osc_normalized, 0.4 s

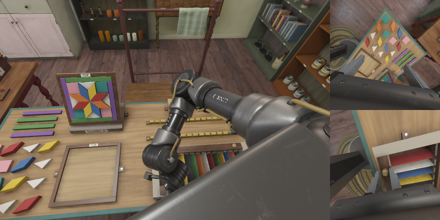R 245 -96 86, 0 1 -100, 92 -39 0, 25. L 639 516 432, -2 -1 -100, 99 11 -2, 110. Camera 141 5 803, 52 -30 -80, -46 -89 3

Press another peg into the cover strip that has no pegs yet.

[0.000, -0.001, 0.025, 0.000, 0.000, 0.000, 0.55, 0.000, 0.000, 0.000, 0.000, 0.000, 0.000, -1.00]
